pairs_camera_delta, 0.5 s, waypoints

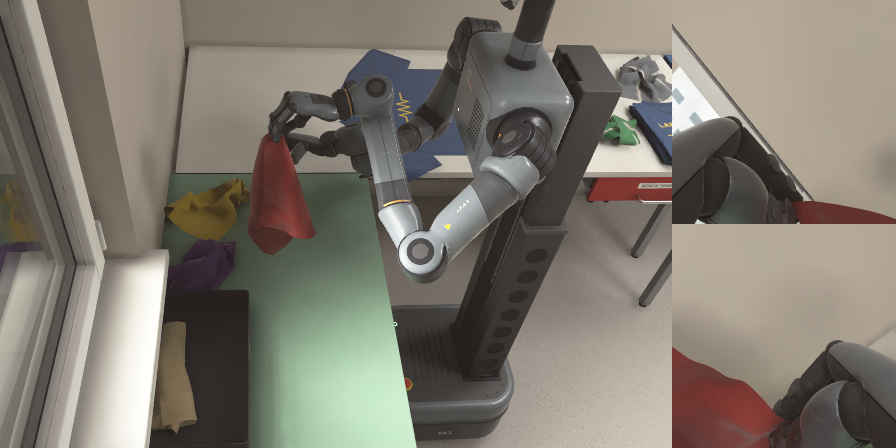R -153 -142 1652, -69 72 6, -63 -65 42, 0, tips 15 40 124, 24 49 125, 6 53 126, -13 48 121. L -126 -198 1396, -68 61 40, 70 38 61, 0, tips 15 -41 123, 24 -49 124, 6 -49 125, -13 -48 121. Base. Camera 2133, 8 -69 -72

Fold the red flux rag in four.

R: position x=-7 y=-33 z=-4 rotation rx=+12.2 ry=-0.2 rz=-12.0 thumb thumb_x=+7 thumb_y=+32 thumb_z=-16 index index_x=-2 index_y=-20 index_z=-10 middle middle_x=+0 middle_y=-12 middle_z=-6 ring ring_x=+0 ring_y=+0 ring_z=+0 | L: position x=-5 y=+32 z=-15 rotation rx=+0.0 ry=+0.2 rz=-0.1 thumb thumb_x=+6 thumb_y=-30 thumb_z=-15 index index_x=-2 index_y=+18 index_z=-9 middle middle_x=+0 middle_y=+10 middle_z=-5 ring ring_x=+0 ring_y=-1 ring_z=+0 | base forward=+0 left=+0 turn_left=-0.1
